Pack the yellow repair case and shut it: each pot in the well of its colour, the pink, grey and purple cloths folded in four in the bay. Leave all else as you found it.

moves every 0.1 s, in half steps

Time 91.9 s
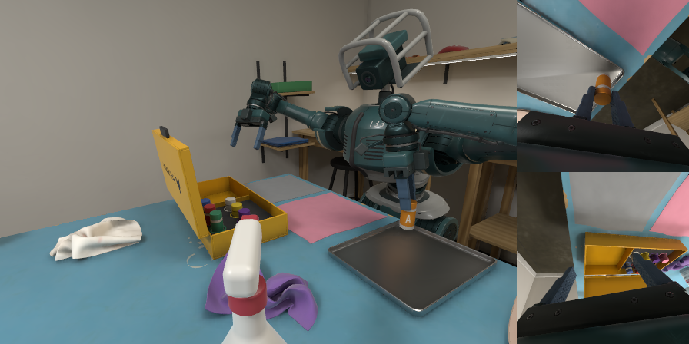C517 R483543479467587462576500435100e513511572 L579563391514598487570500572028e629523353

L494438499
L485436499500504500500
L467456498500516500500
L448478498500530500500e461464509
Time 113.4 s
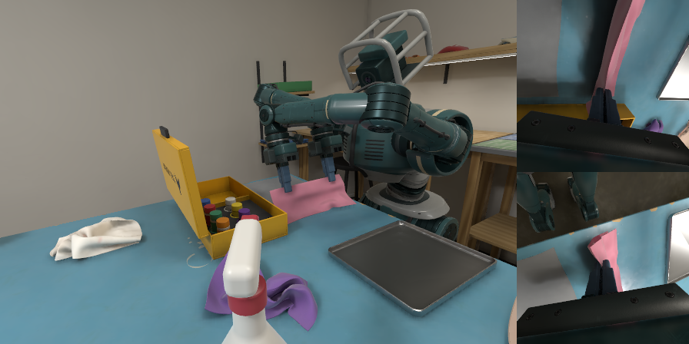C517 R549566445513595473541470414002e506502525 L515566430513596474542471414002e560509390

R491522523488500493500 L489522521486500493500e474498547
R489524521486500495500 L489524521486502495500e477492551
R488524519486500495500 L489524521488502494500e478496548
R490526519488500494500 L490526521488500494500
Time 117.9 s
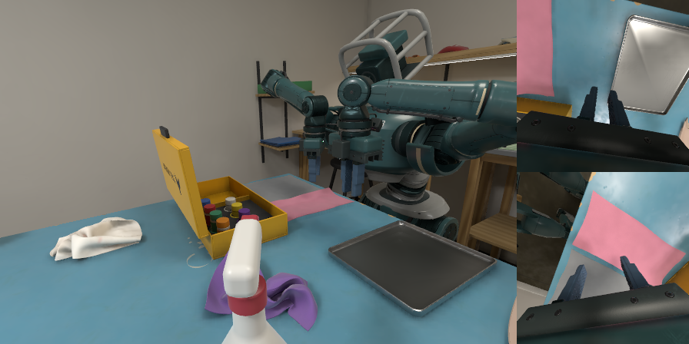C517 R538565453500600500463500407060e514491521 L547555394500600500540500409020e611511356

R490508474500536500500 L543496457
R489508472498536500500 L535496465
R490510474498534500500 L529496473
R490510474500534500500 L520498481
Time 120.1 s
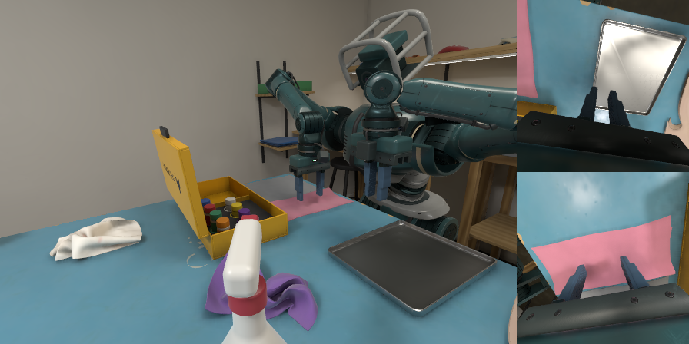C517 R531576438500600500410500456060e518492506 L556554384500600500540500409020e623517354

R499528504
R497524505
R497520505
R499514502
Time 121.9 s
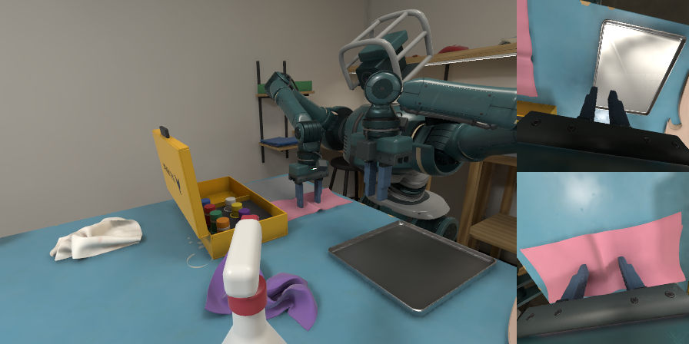C517 R531581439500600500410500456052e517494505 L556554384500600500540500409020e623517354

hold
hold
hold
R500502500500500500496
hold
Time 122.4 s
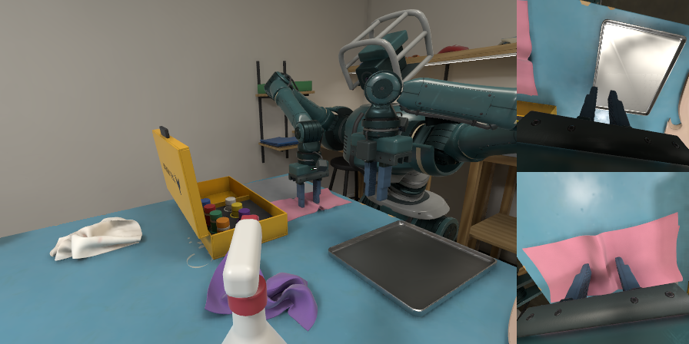C517 R531581439500600500410500456044e517494505 L556554384500600500540500409020e623517354

hold
hold
R500502500500500500496
hold
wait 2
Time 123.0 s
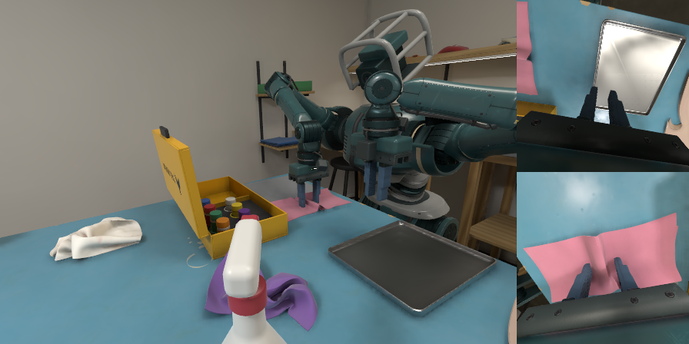C517 R531581439500600500410500456040e517494505 L556554384500600500540500409020e623517354

R500502500500500500496
hold
R500502500500500500497
hold
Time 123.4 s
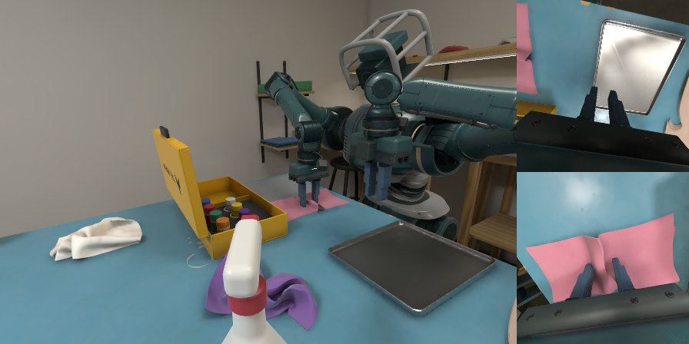C517 R531581439500600500410500456033e517494505 L556554384500600500540500409020e623517354

R498502500500500500497
hold
hold
R500502500500502500497
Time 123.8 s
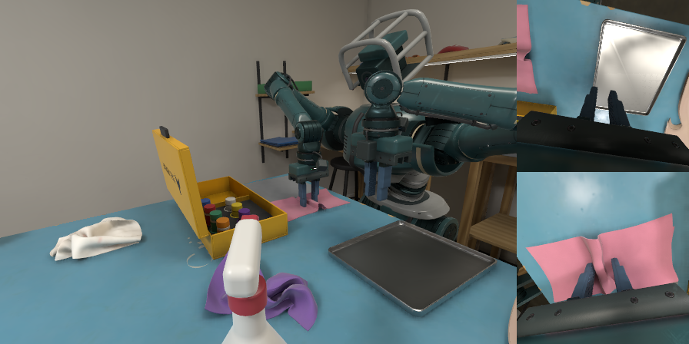C517 R531581439500600500410500456028e517494506 L556554384500600500540500409020e623517354

hold
hold
R500502500500500500496
hold
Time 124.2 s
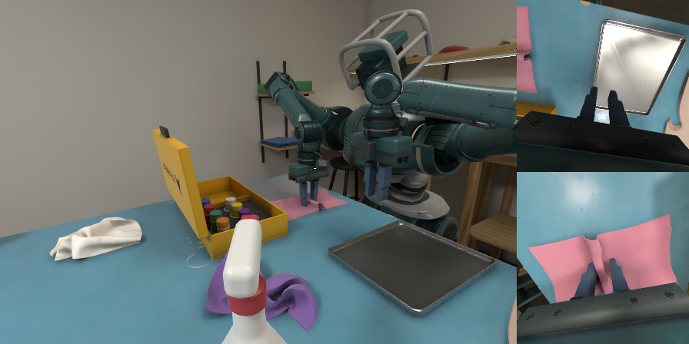C517 R531581439500600500410500457024e517494506 L556554384500600500540500409020e623517354

hold
hold
R500502500500500500496
hold
R500502500500500500497
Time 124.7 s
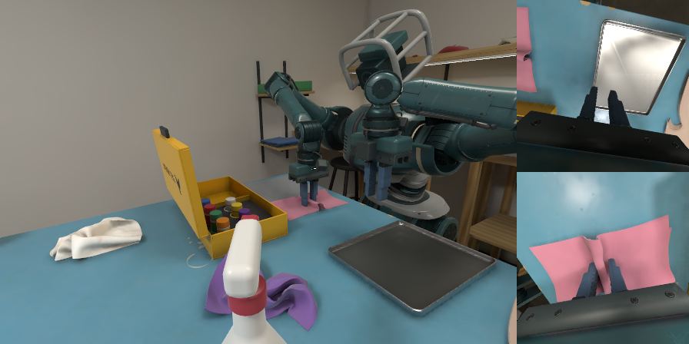C517 R531581439500600500410500457020e517494506 L556554384500600500540500409020e623517354

hold
R500502500502500500497
hold
hold
hold
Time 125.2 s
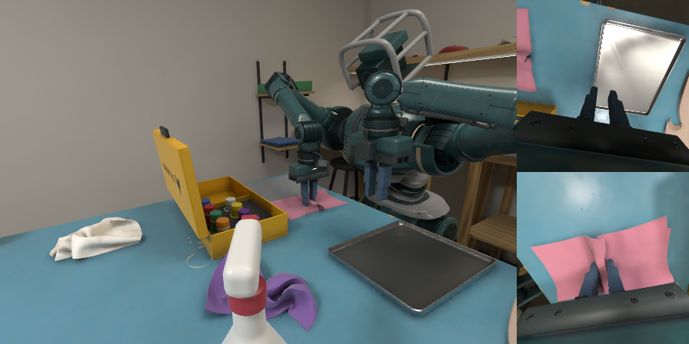C517 R531581439501600500410501457015e517494505 L556554384500600500540500409020e623517354

R500502500500500500497
hold
hold
hold
R498502500500500500493
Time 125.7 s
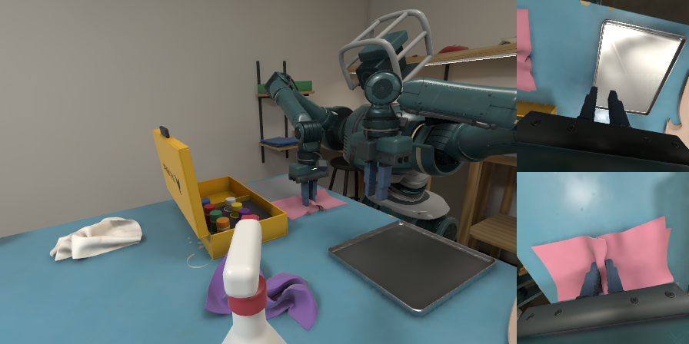C517 R531581439501600500410501457013e517494505 L556554384500600500540500409020e623517354

R498502500500500500493
R500502500500500500495
R500504500500500502495 L500500500
hold
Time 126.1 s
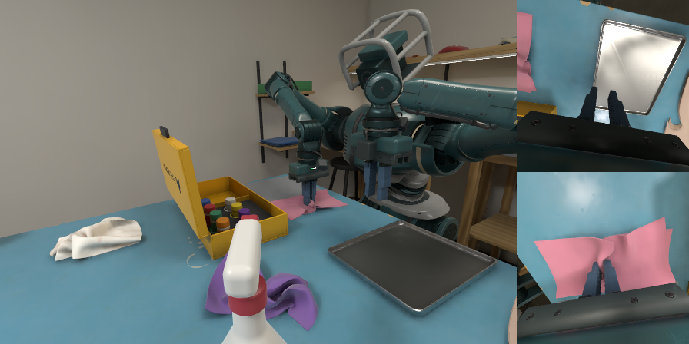C517 R531581439500600500410500457008e517494505 L556554384500600500540500409020e623517354

R498504500
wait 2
R498498500
R498490500
R500474500e506486507
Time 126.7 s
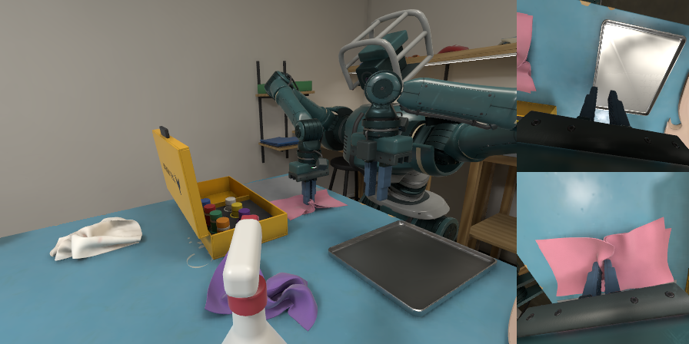C517 R531580439500600500410500457003e517493506 L556554384500600500540500409020e623517354

R500460500e509480512
R500452500e509480514
R500452500e508484515
R500452500500500500490e507484513
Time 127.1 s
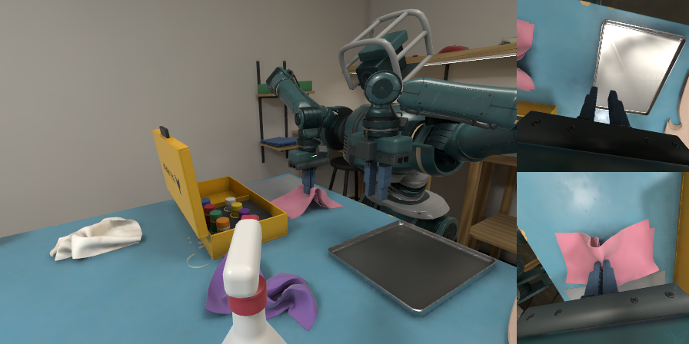C517 R531571439500600500410500457003e519490509 L556554384500600500540500409020e623517354

R500452500e509484512
R500452500
R500452500
R500452500
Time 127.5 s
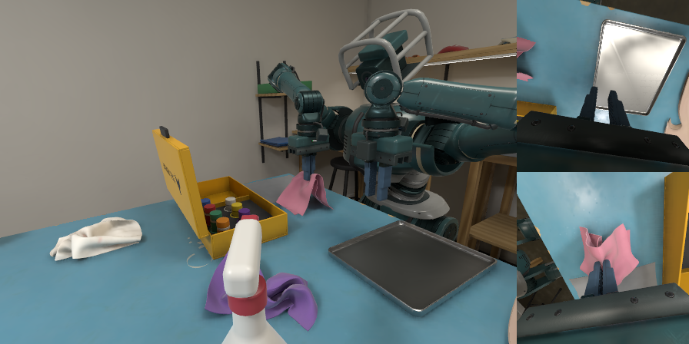C517 R531560439500600500410500457003e521486511 L556554384500600500540500409020e623517354

R500452500
R500456498
R502460500
R500470500
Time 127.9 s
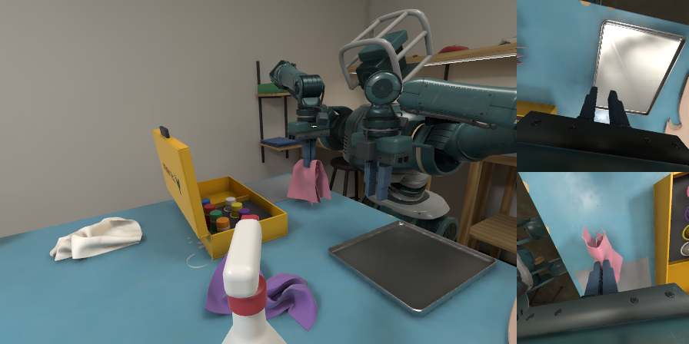C517 R531550439500600500410500457003e522484513 L556554384500600500540500409020e623517354

R500480500
hold
hold
R500500500
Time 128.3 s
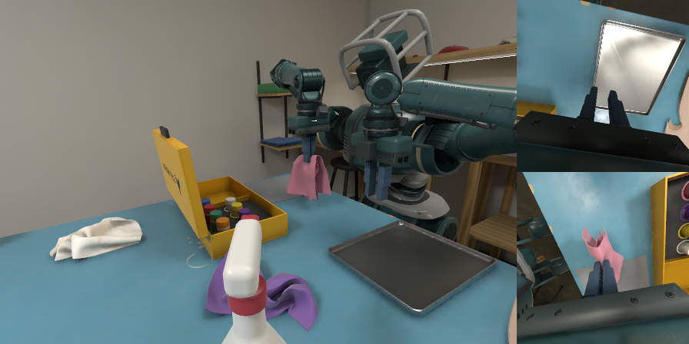C517 R531548439500600500410500457003e523483513 L556554384500600500540500409020e623517354

hold
hold
hold
hold
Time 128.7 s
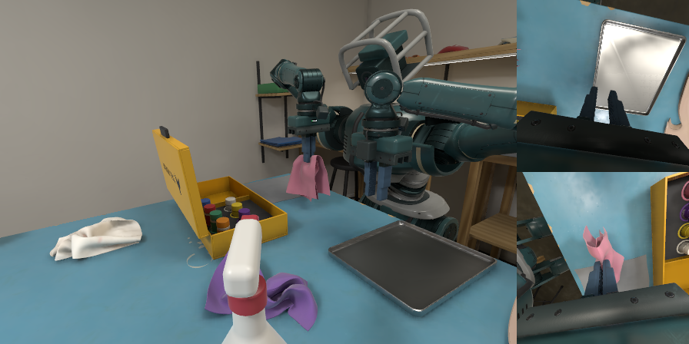C517 R531548439500600500410500457003e523483513 L556554384500600500540500409020e623517354

hold
hold
hold
hold
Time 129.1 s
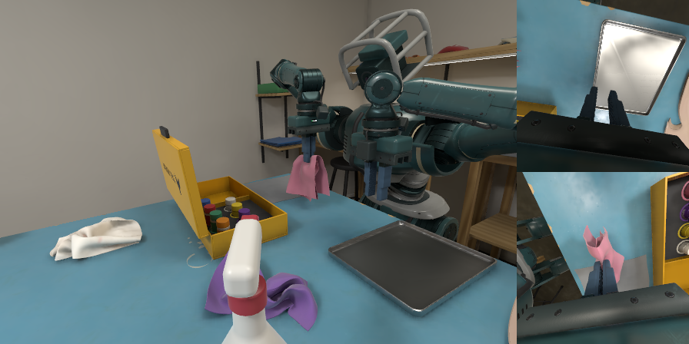C517 R531548439500600500410500457003e523483513 L556554384500600500540500409020e623517354

hold
hold
hold
hold
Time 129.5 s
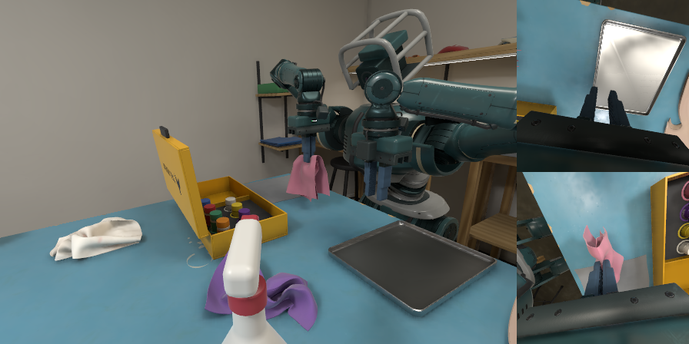C517 R531548439500600500410500457003e523483513 L556554384500600500540500409020e623517354

hold
hold
hold
hold
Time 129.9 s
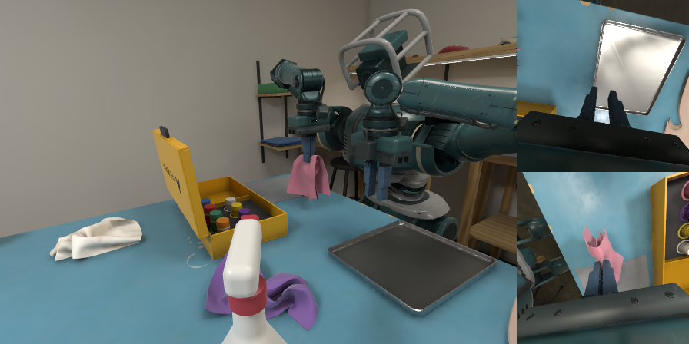C517 R531548439500600500410500457003e523483513 L556554384500600500540500409020e623517354

R495500505
R489500513
R477500524e492498527
R468500532e490500535
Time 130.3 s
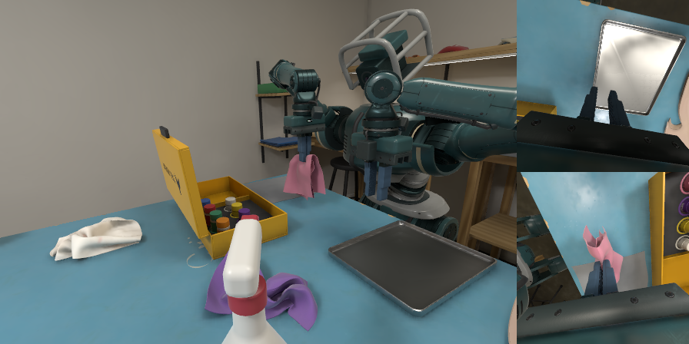C517 R528548442500600500410500457003e522483516 L556554384500600500540500409020e623517354

R466500537500498500500e487502540
R466500539e487504540
R466498539e486504538
R464500537e488506538
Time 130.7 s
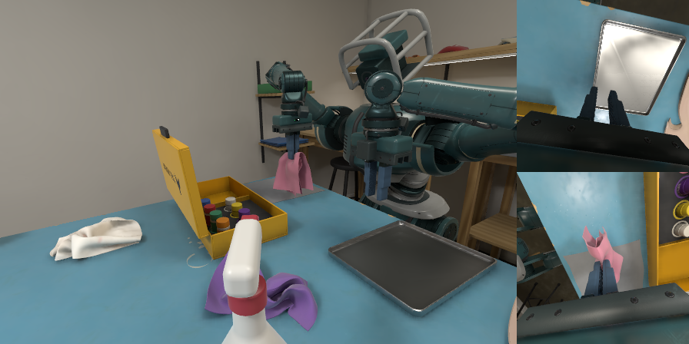C517 R520548451500600500410500456003e519484525 L556554384500600500540500409020e623517354

R466500537
R466500537
R466498537500498500500
R466500537
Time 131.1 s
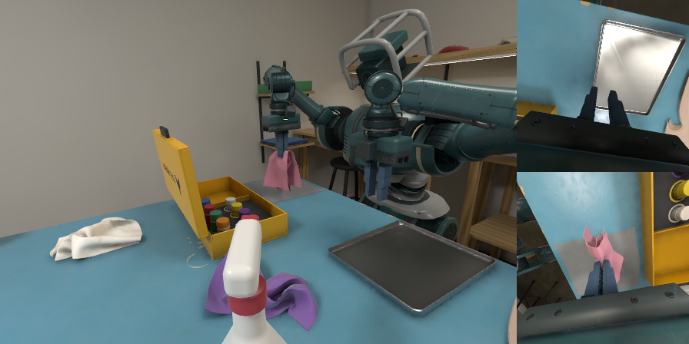C517 R513548459500600499411500455003e517486533 L556554384500600500540500409020e623517354

R466500537
R466500537
R465500535
R464500531502498500500e498506527
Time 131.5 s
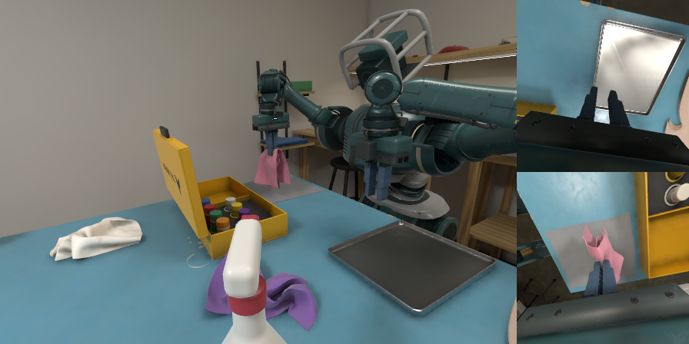C517 R505548467500600500411500455003e515489541 L556554384500600500540500409020e623517354

R463500525
R461500519
R462502511500500502500
R460502503499500502500
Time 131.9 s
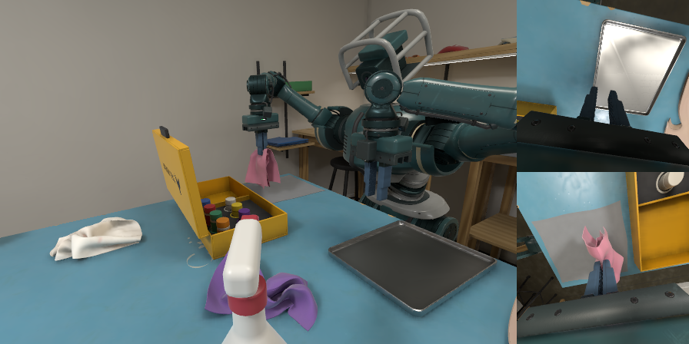C517 R497548471500600500411500454003e514490544 L556554384500600500540500409020e623517354

R458502496499500502500
R456502488499500504500
R457504481499500504500
R456504478497500505500
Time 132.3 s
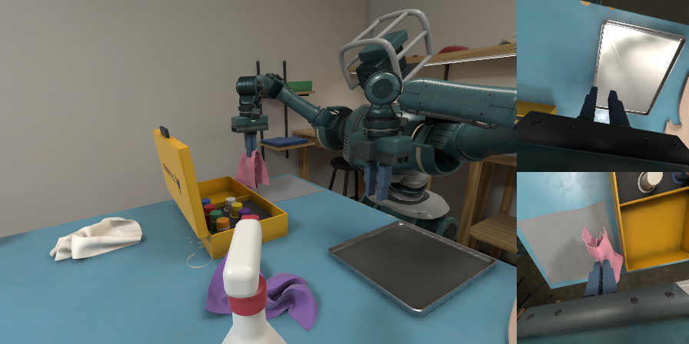C517 R488549468497600499411497454003e512493541 L556554384500600500540500409020e623517354

R453504476e493506471
R455506476497500503500
R457508473497500505500
R455510476
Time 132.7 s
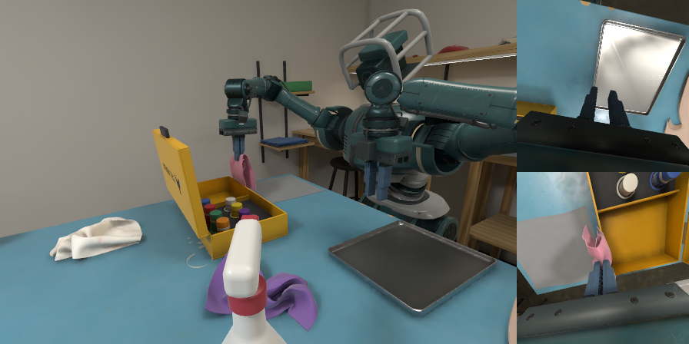C517 R478550463495600497411494454003e510495534 L556554384500600500540500409020e623517354

R455512476497500505500
R455514476497500507500
R458516477497500507500
R458516477497500505500
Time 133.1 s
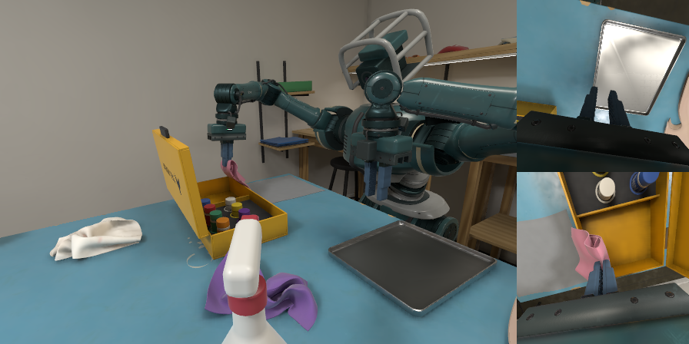C517 R468553458491600496411490455003e508498528 L556554384500600500540500409020e623517354

R458520477497500505500
R458520477497500507500
R458522479496500507500
R458524479496500507500
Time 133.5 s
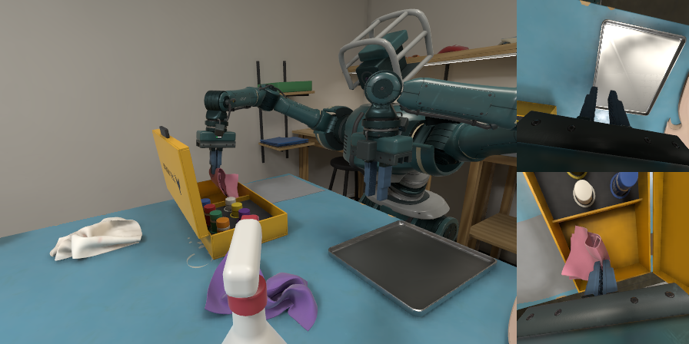C517 R459558453487599493412486455003e506503521 L556554384500600500540500409020e623517354

R460524479496500507500
R462526478497500507500
R464530480497500505500
R467534483497500505500
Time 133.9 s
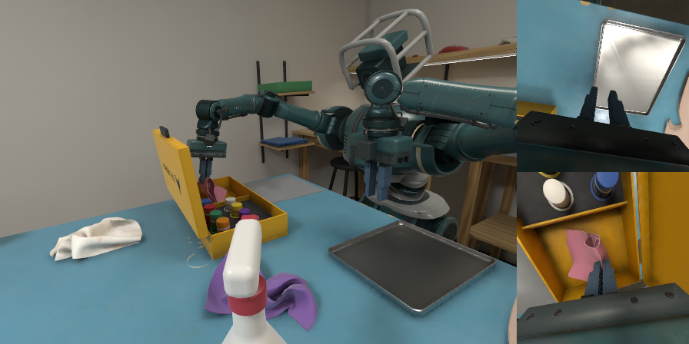C517 R451564449484598491413481455003e505509515 L556554384500600500540500409020e623517354

R472538484497500505500
R476540487
R483540490
R488534494
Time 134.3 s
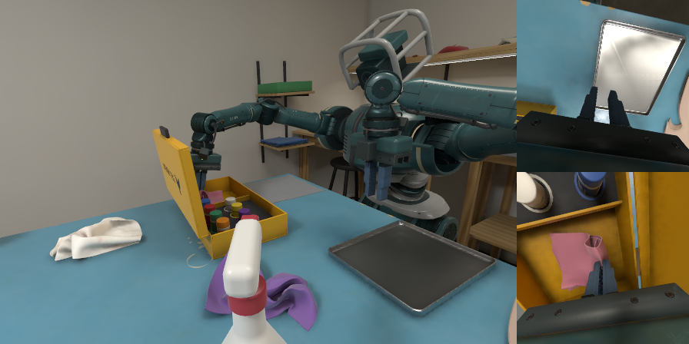C517 R447573447482598491413480455003e504515510 L556554384500600500540500409020e623517354

R493522497
R496514499
R498506499
hold
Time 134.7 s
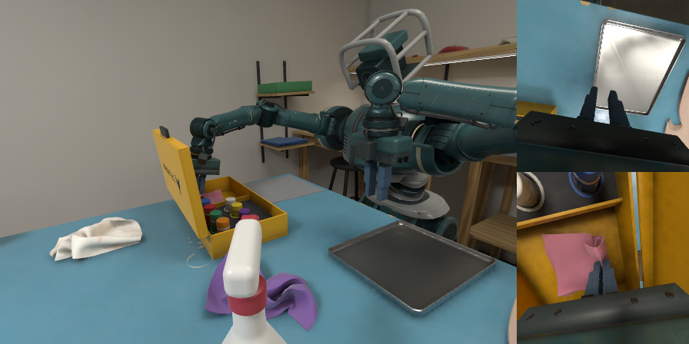C517 R446575446482598491413480455003e503518509 L556554384500600500540500409020e623517354

hold
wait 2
R498500499
R493500497
R493502496
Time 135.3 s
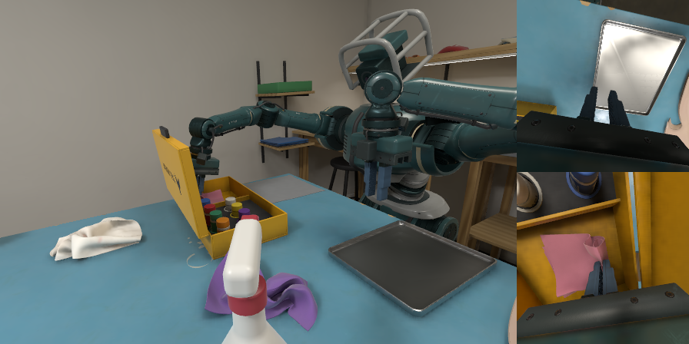C517 R445575446482598491413480455003e503518508 L556554384500600500540500409020e623517354

R493502496500500500521
R493502497
hold
R500498498
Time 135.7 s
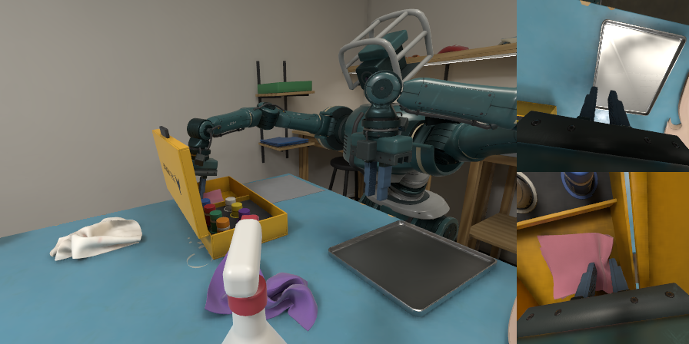C517 R444575445482598491413480455024e504519507 L556554384500600500540500409020e623517354

hold
R500494500
R498490500
R498486500
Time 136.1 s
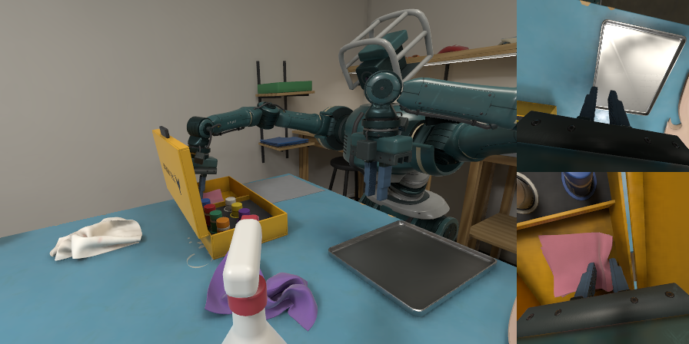C517 R444574445482598491413480455024e504519506 L556554384500600500540500409020e623517354

R500480500 L500500502
R502470501 L500502510
R502462501 L499502521500500500530
R505452503 L496502536
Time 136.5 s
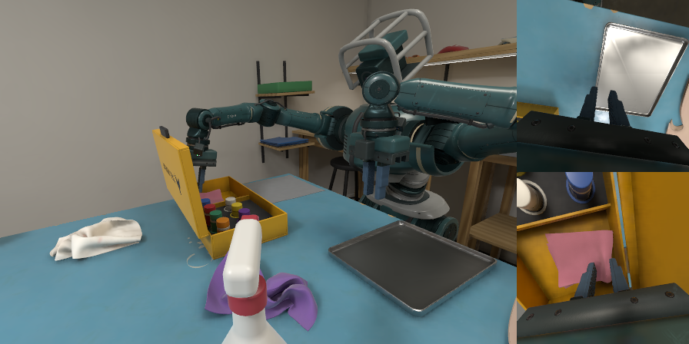C517 R444567446482598491413480455024e505517506 L556554387500600500541500409024e622517354

R509448504500496500500 L493504549502498500500
R519460510502484500500e505464521 L492504563e471474509
R528478516504472499500e500466535 L495504573
R535490518506466499500 L494504578
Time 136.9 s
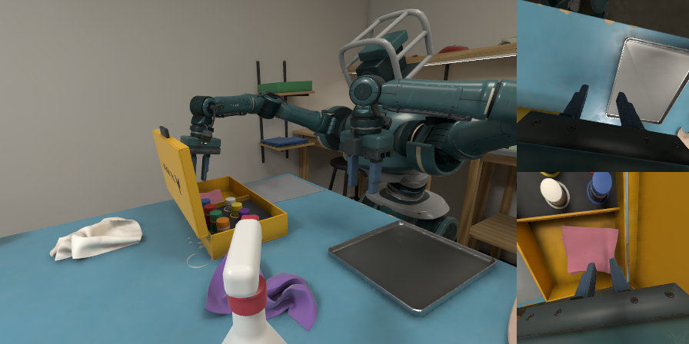C517 R449560448483598490420481443024e506510510 L555555401500600500541500409050e616512356

R538496520506466499500 L492506578500498500500
R538498520506466499500 L492508578
R536498520505466497500 L494506578e450466524
R538500520505464497500 L491506576500498502500e449464528
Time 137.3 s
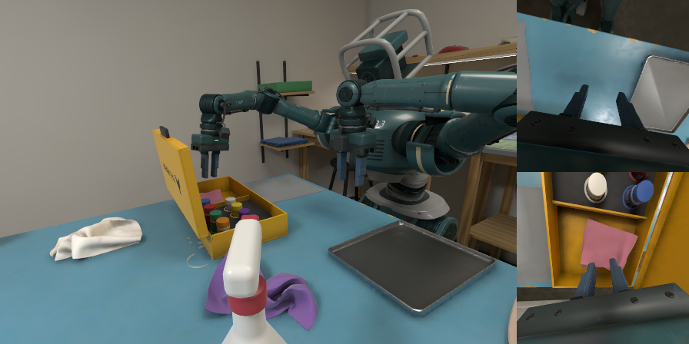C517 R457559452487599490437484424024e505506519 L554557418500600500542499409050e604505360

R538498520503464497526 L487506575e444468534
R538498520503466497500 L482506574e439474537
R538500520506466499500 L479506575502500500500e438474541
R538498520506466499500 L476506573e439476545
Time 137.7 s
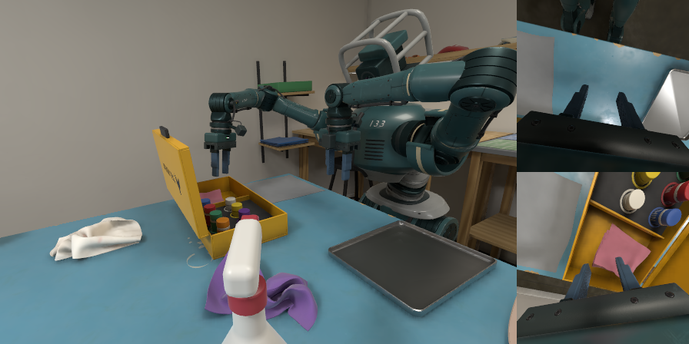C517 R465559456491599491459488409049e505504527 L550558434500600500543500410050e591499369

R538498520505466497500 L474506572e440480549
R536500520505466497500 L471506570e441484553
R536500520506466499500 L469508569e443486554
R538498520506466499500 L469508571
